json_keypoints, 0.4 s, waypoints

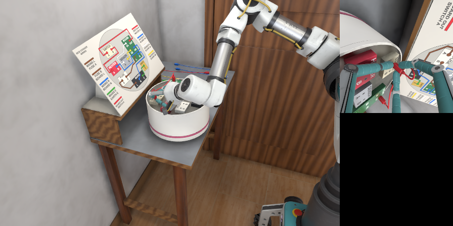R 742 -73 927, 69 -48 -54, 46 -28 84, 13, tips 0 -14 199, 11 6 198, -11 6 199. Base. Camera 351 764 1553, 29 -73 -61, -94 -32 -7
{"arm": {"points": [658.5, -15.7, 991.5, 734.3, -68.8, 913.4, 749.2, -78.0, 940.9], "thumb": [0.0, -13.7, 199.0], "index": [10.7, 5.8, 198.4], "middle": [-10.7, 6.2, 198.6]}, "base": [0.0, 0.0, 0.000]}

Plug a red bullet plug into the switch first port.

{"arm": {"points": [664.9, -21.1, 1019.3, 731.8, -66.5, 928.8, 751.1, -78.7, 956.2], "thumb": [0.0, -18.8, 200.0], "index": [9.4, 8.1, 197.0], "middle": [-8.2, 6.5, 196.9]}, "base": [0.2, 0.1, 0.000]}
